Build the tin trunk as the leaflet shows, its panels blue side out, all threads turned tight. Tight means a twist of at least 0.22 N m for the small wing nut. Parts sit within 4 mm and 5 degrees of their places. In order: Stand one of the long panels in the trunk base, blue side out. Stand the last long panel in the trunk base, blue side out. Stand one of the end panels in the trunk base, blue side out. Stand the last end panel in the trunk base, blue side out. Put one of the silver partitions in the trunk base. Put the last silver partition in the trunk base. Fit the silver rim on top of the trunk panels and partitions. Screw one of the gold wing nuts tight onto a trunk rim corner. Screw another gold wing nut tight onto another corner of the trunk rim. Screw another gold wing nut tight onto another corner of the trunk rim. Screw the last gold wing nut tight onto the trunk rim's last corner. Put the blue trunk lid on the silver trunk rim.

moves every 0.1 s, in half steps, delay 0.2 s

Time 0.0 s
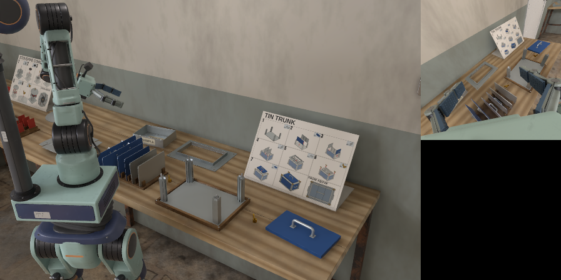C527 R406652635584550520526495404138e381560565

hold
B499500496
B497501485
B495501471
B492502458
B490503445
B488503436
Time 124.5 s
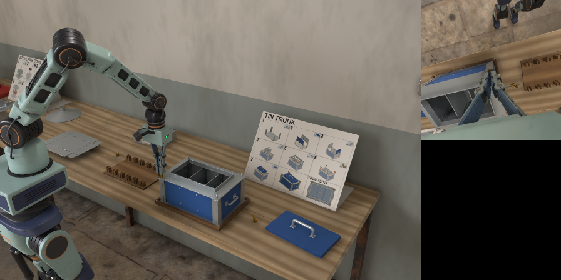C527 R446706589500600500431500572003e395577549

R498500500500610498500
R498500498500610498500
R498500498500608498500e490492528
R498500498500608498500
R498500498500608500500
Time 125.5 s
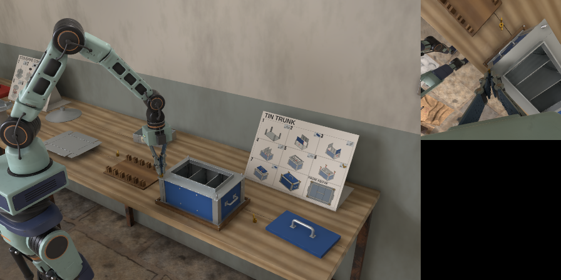C527 R446706590500600501597500525003e389573567

R497500496500610500500e490500528
R497500496500608500500
R497500496500598500500
R497498496498584498500e493498521
R497498496498566498500
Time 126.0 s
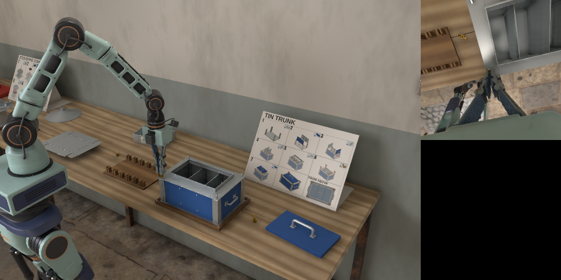C527 R446706590500600501573501431003e387573576

R497498496500546500500
R497498496500532500500e495502519
R497498496500520500500
hold
R497498496500504500500
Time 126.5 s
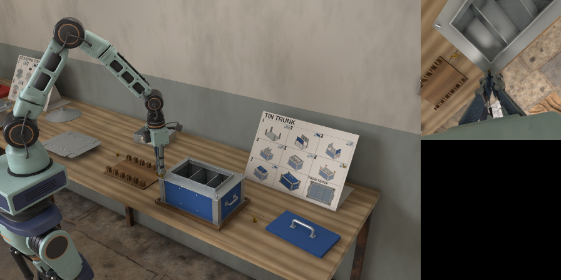C527 R446706590500600500540500408003e386573580

hold
hold
R497498496500502500511
hold
hold
hold
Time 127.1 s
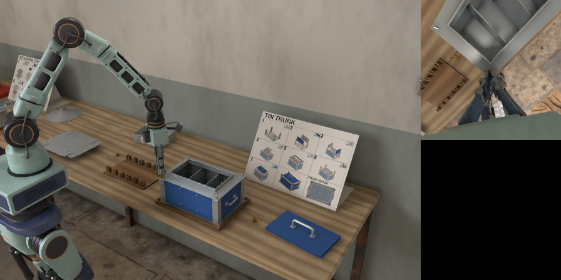C527 R446705589500600500539500408015e386573580

R499486504498496500500e487496510
R493458511498486500500e467484513
R480448531500464500500e458476504
R463464554500432500500
R453486571500412502500
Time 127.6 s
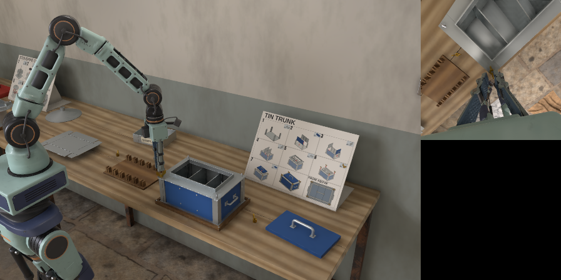C527 R444698593500600500550500413017e380570581

R452502575498408502500
R452510575500406502500
R450516576500408500500
R448520576500406500500
R450520576500408502500
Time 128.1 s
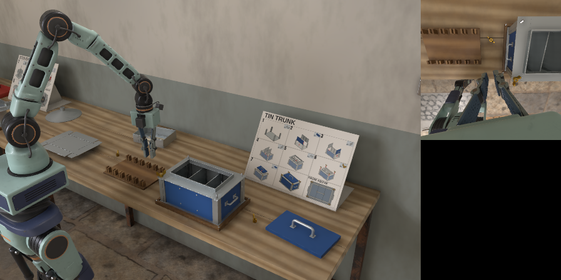C527 R430698613500600499599500483017e375568583

R452520575500406502500e510510513
R450520576500406502500e512512514
R450518576502406502500e513512518
R450518578502406502500e513514522
R450520576500406500500e516518526
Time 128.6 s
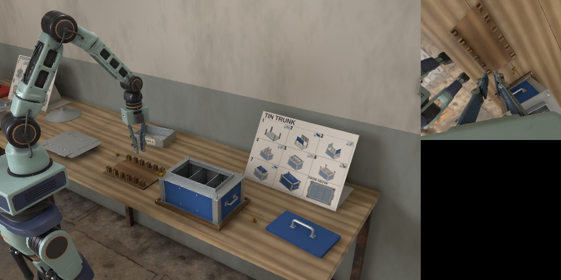C527 R416704633500600499574500567017e377570588

R450522576500406500500e516522530
R450520576500408502500e516524530
R448520576500406502500e517528532
R450520576502406500500e517530534
R452520573502408500500e519532536
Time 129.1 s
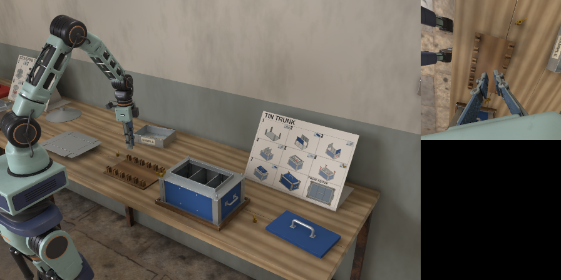C527 R402709654500600499493501600017e381577597

R450520576500406500504
R452520573500408500500
R450520574500408502506
R452520573500408502500
R453528571502412500503
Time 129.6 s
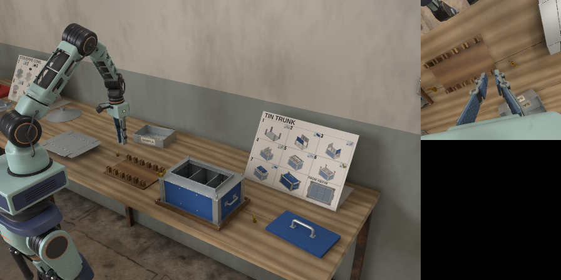C527 R388715674500600499418500557023e385588608

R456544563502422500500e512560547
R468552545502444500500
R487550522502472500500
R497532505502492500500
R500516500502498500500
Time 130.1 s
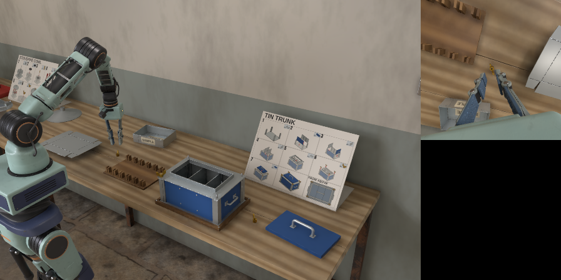C527 R379726688500600499400500500026e388602620

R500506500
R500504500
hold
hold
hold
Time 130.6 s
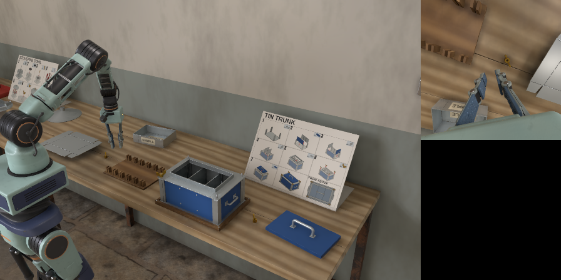C527 R379729688500600500400500499026e388603621

hold
R468498488500488500500
R438498478500478500500
R436500478500478500500
R453500484500484500500
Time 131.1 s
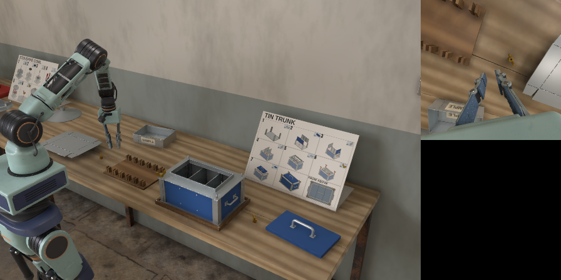C527 R372729686500600500400500491026e386601621

R472500490498490500500
R487498496498494500500
R496500499
hold
hold
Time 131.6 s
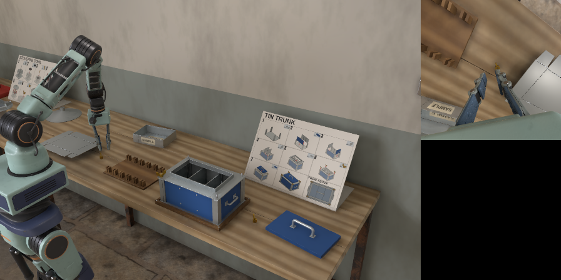C527 R365729683500600500402500482026e383599621

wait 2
R483500492500494500500
R468498488500488500500
R475498491500490500500
R489500495
R496500499
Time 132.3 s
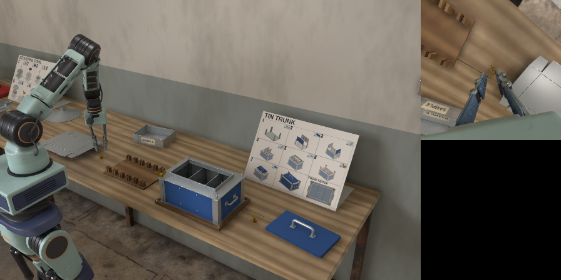C527 R361728681500600500403500476026e381598622

R498500500
hold
hold
hold
R500518498e509514505
R498536498e508524511
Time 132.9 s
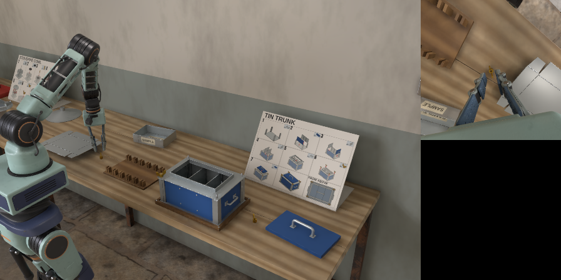C527 R360728681500600499403500476026e381598622

R498536500e502522514
R498528500e500516512
R500518500e501510508
R500510500e500504502
hold
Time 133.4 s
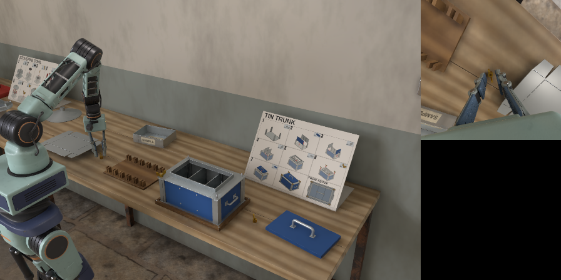C527 R360736681500600499403500476026e382603625

hold
R500498500500498500474
R500500500
hold
hold
